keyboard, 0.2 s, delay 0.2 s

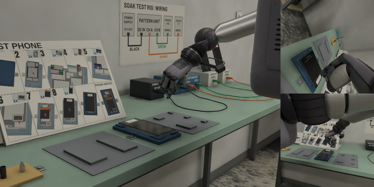R 89 192 898, -30 92 26, -68 -1 -74, 0, tips 18 37 67, 15 39 104, 5 37 63, -8 34 55. Base. Camera 310, 0 21 98, 100 -2 0

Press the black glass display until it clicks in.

-
